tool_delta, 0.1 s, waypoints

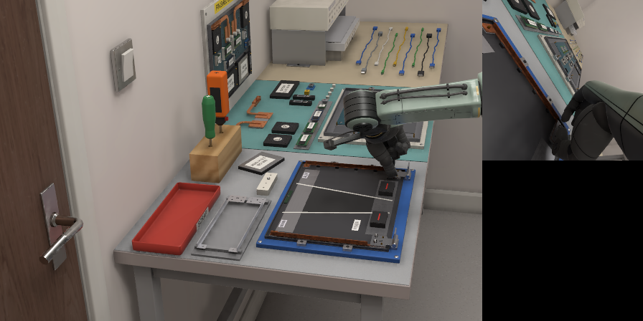R 321 744 1535, 41 91 4, 19 -13 97, 4, tips 22 40 129, 24 73 130, 7 53 89, -13 48 80. Base. Camera 753, -2 42 91, 100 5 0

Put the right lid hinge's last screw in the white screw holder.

R501500501500500500499t500500500i500500500m500500500r500500500 B500500500
